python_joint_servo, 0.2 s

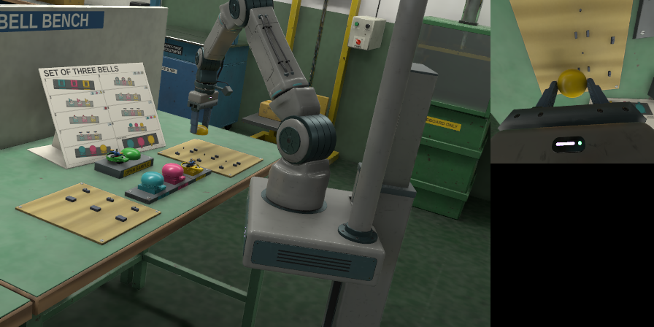R joints 46 40 -18 93 15 50 -44, 348 -475 75, 0 0 -100, 44 90 0, 58. Torso joints 482. Base. Camera 225 1330 595, -2 -95 -32, -99 -3 15
arm.servo_j([0.802, 0.694, -0.320, 1.619, 0.266, 0.867, -0.764])
arm.gripper.move(0.058)
torso.move(0.482)
base.move(0.000, 0.000, 0.000)

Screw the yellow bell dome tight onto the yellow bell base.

arm.servo_j([0.838, 0.600, -0.203, 1.738, 0.162, 0.823, -1.127])
arm.gripper.move(0.052)
